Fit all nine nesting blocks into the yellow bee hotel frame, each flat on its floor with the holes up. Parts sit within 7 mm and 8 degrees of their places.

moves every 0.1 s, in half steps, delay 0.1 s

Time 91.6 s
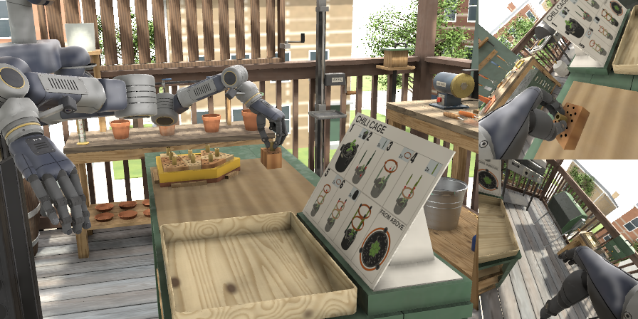C515 R427576449503600497575495434096t515488623i521606624m504606625r487607622l472604602e443539527 L523594635505600498408505539008t516465624i523441625m506443625r490459557l478459552e432575685

L414498590498550502500r500498499
L414498592500548500500
L414498590500548500500e448506542
L414500590498550502500e454498539
L414500590498550502500
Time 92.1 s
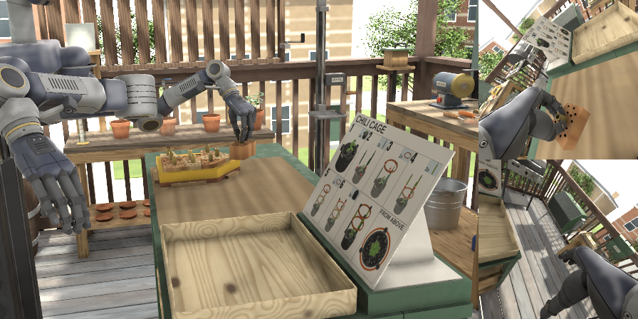C515 R427576449503600497575495434096t515488623i521606624m504606625r487607622l472604602e443539527 L497594662504600496438505578008t515465624i523441625m506443625r490457556l478458551e416581699

L414498590500550502500
L414498590500550502500e464476534
L414498590500550502500e453452548
L414498590500548502500e448430554
L414498592500548502500e447422548
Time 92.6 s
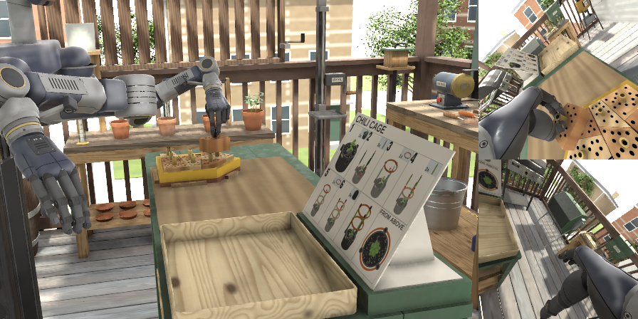C515 R427576449503600497575495434096t515488623i521606624m504606625r487607622l472604602e443539527 L474594686501600495480505598008t515465624i523441625m506443625r490457556l478458551e403576710

L414498590498548502500e454422538
L424500577498542502500e463422528
L441504561500534500500e470426520
L459516543500524500500e481444510
L473526527500514500500e493470505
